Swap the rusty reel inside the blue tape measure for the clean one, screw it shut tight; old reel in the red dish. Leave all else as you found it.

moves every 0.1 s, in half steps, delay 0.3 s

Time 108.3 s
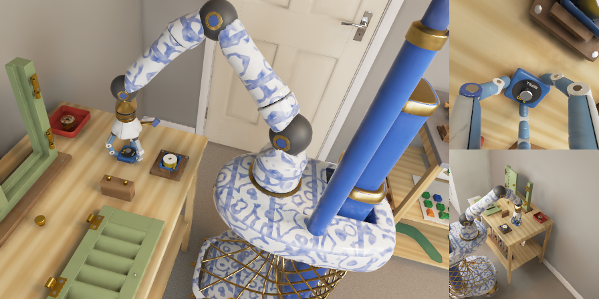C543 R451704450500600500479500402060t500465646i536519646m467518647e510583450

R579458478i487496497
R593472471498502498500
R599486469
R591498471500502498500
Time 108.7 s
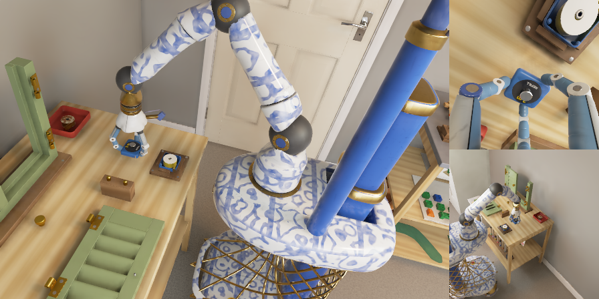C543 R457694448500600500479500402060t500465646i536520646m467518647e517575448

R571506478500502498500
R545508488
R520504495
hold
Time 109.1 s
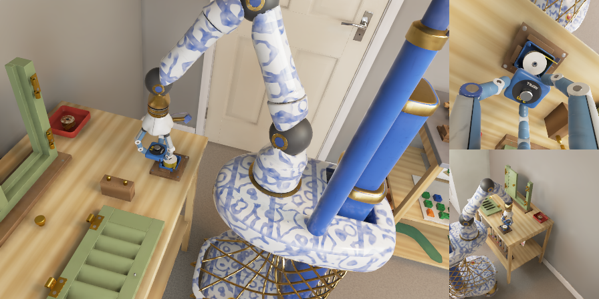C543 R478690442499600500478500403060t500466646i536520646m467518646e530564441

Ri486496497m514496497
hold
R504502502
R510506505
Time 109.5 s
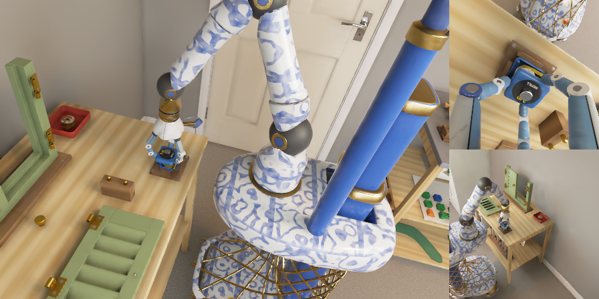C543 R484691440500600500477500403060t500466646i536520646m467518646e533563440

R512508509500498500500
R512510507
R506514506
R502514502
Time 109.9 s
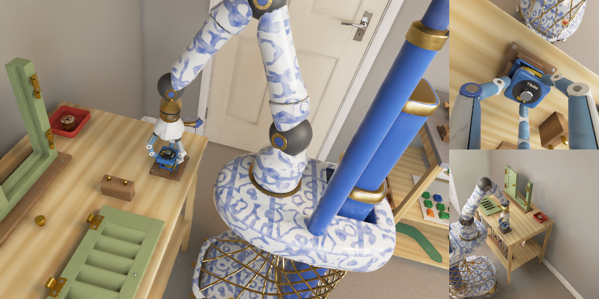C543 R485692441500600500477500403060t500466646i535520646m467518646e533563440

R500514500
R500514500
R500512500
R500506500
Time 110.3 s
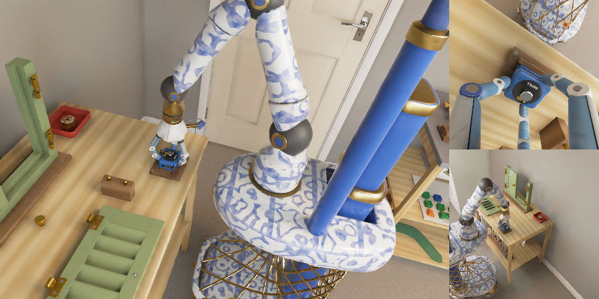C543 R486694442500600500478500402060t500466646i535520646m467518646e532564441

Rt500505499i487497497m514497497
hold
hold
Rt500502500i489497498m511497498
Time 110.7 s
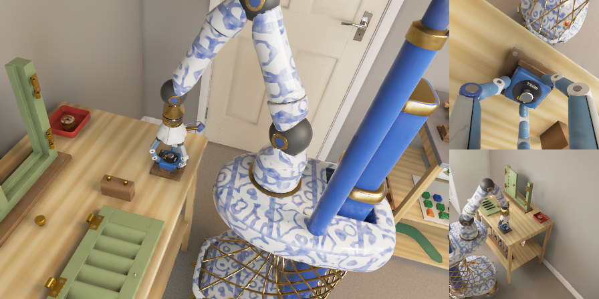C543 R486697442500600500478500402060t500466646i535520646m467518646e530565442

Rt500491504i500503503m499504503
Rt500471505i518512504m481513504
Rt500458501i527516502m471518502
Rt500466497i530516498m469517498
Rt500482496i520510496m478511496
Rt500492497
Rt500495498m496502498
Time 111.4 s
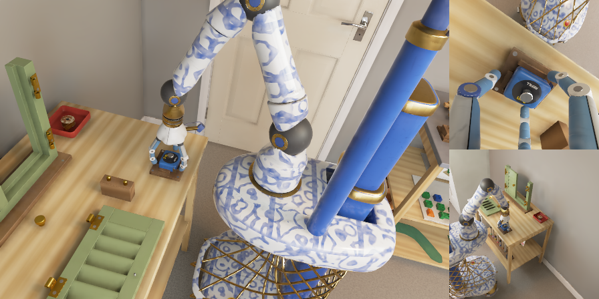C543 R486697442500600500478500402104t500438651i551531651m450530651e530565442

hold
hold
R500492498500494500500t500511500i495497500m504498500
R500484498500486500500t500514501i490495500m509495500
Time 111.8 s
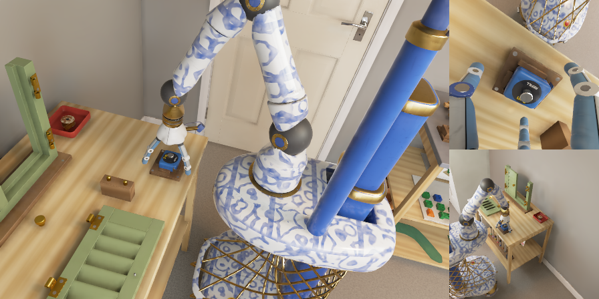C543 R486697442500600500478500402142t500418647i570540647m429541647e530565442

R502480496500474500500t500512500i490494500m510494500
R500482496500464500500t500508500i491495500m509495500
R500488498500456498500t500506500i491495500m509495500
R500492498500452498500t500505500i491495500m509495500
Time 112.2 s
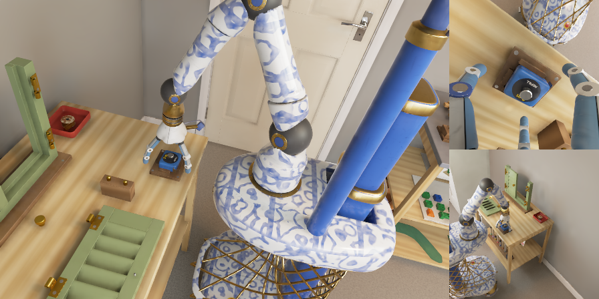C543 R486696442500600500483500401134t500427647i565537647m434538647e531564442

R500496496500450500500t500505500i491495500m509495500
R502498496500452500500t500506500i491494500m509495500
R500500498500452498500t500507500i491494500m509494500
R500502500502450498500t500508500i490494500m509494500
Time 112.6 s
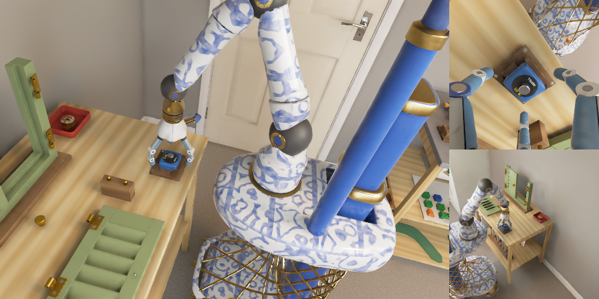C543 R486693441500600500516500401110t500436647i553531647m446531647e534563443

R500500502502450500500t500508500i490494496m510494497e505506520
R500500500500450500500t500508500i490494491m510494493
R500502500500452500500t500508500i490494488m510494489
R500502500500450498500t500510497i490495490m510494489
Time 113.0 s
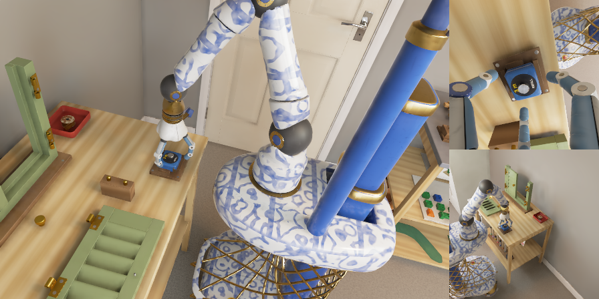C543 R486693440500600500552500414087t500444647i542524647m457525647e535564446

R500504500500450498500t500511491i490495494m510495492
R500510500500450500500t500512488i491495497m509495496
R500514500500452500500t500511489m508496499
R500514500502454500500t500510494i496498500m505497500
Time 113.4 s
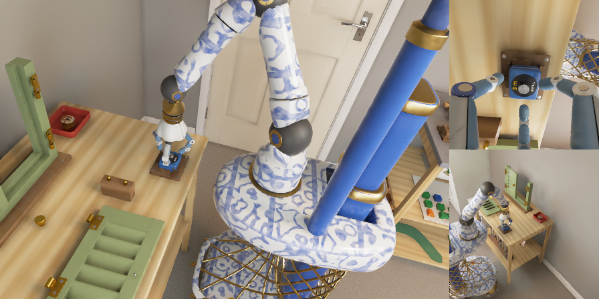C543 R486693440500600500580500440059t500455646i529516635m470517636e536565450

R500512500502462500500t500507498i498499500
R500508500500472500500t500506500
R500504502500486500500t500505500
R500500502500496500500t500496501i499499499m501499499
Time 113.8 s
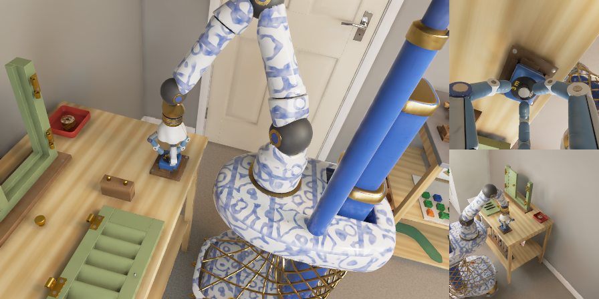C543 R486695440500600500597500475035t500470633i520512633m480512633e534568455

Rt500502500i500499500m500500499
Rt500503499m500500499
Ri498499500m502499500
Rt500506499i496498500m504498500
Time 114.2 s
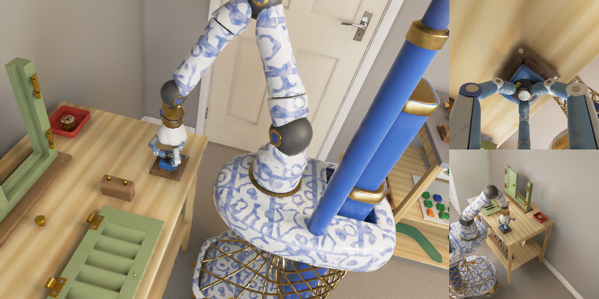C543 R486697440500600500599500488030t500475633i519511633m481511633e534569456

Ri496498500m504498501
Rt500504500i496498500m504498500
Rt500503500i496498500m504498500
Rt500504500i499500500m504497500
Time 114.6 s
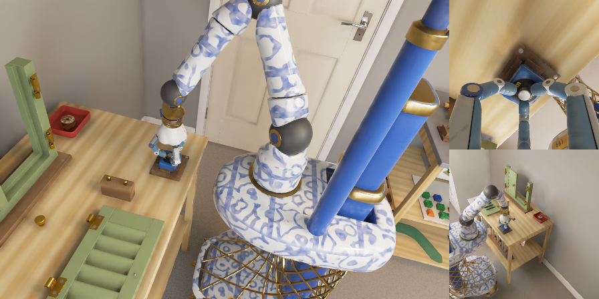C543 R486697440500600500599500488025t500479632i517510632m483510632e534569456

Rt500499500m501500500
Rt500501498i495497497m504498497
Rt500504496i491495494m507496494
Ri492496495
R500500500500508500500t500504498m506497496
R500500500500550500500i494497496
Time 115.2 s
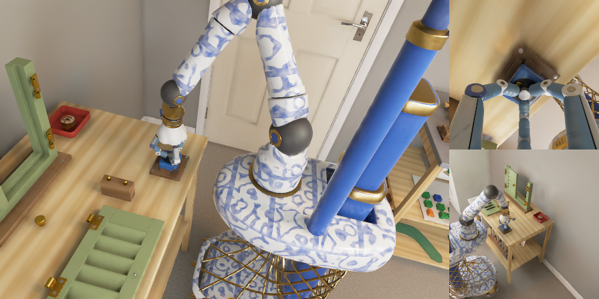C543 R486696440500600500599500488017t500483632i515508633m487508633e534569456

R500498500498594502500
R500498498498612502500i493497496m506496496
R500498500498614502500t500505497i492496495m507495495
R500500500500614502500i491496494m508495494
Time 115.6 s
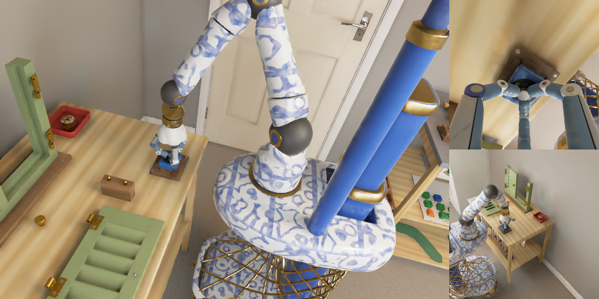C543 R486697440500600500596500472015t500483631i514507632m487508632e533569455

R500500500500616502500t500506497
R500498500498616502500
R502498500498614502500
R502498500498614502500
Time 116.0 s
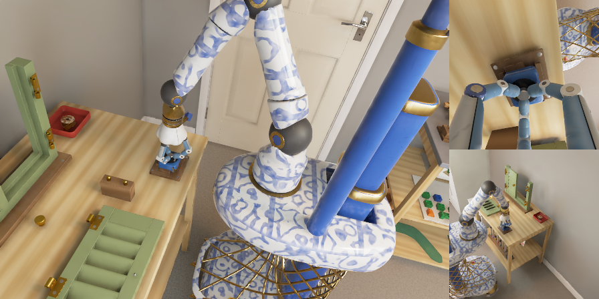C543 R486697441500600500550500413015t500483632i514507632m487507632e531566447

R500498500498614502500
R500500500498614500500
R500500500498614500500
R500500500498614502500
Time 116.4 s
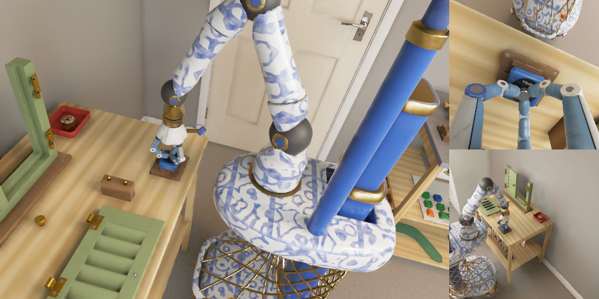C543 R486697441500600500454500411015t500484631i513507632m487507632e530564440

R500500500498614502500
R500498500498614500500
R500498498498614500500
R500500498500614500500
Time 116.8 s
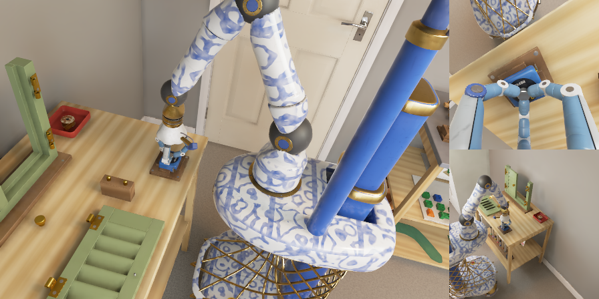C543 R486697441500600500402500481015t500484631i513507632m487507632e527563434

R502500500500614500500
R500500500498614502500
R500500500498614502500
R500500498500614500500
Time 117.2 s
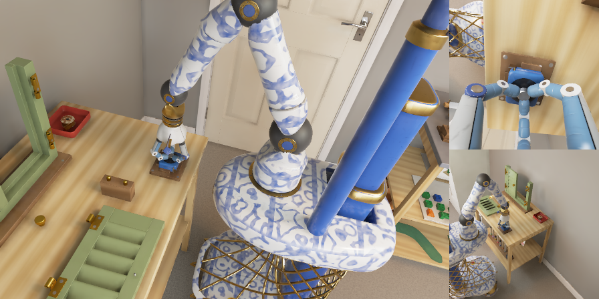C543 R486697441500600500423500564015t500484631i513507632m487508632e525563428

R500500498500614500500
R500500500498616500500
R502500500498616500500
R500500498500614500500
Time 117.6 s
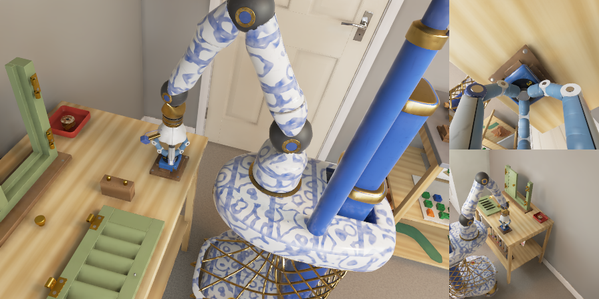C543 R486697442500600500490500599015t500484631i513507632m487508632e523564422

R500500498500614500500
R500500500500614500500
R502502500498616500500
R500500500498614500500
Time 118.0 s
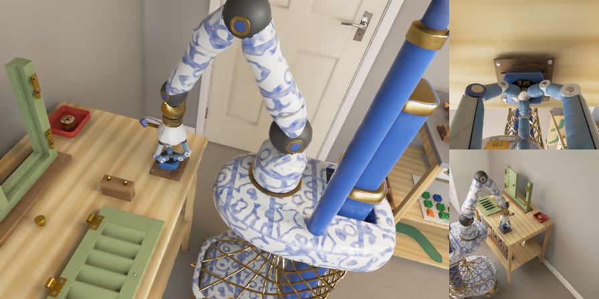C543 R486697442500600500571500570015t500484631i514507632m487508632e521565415

R500500500500606498500
R500500500500566498500
R502500500
R502500500500504500500
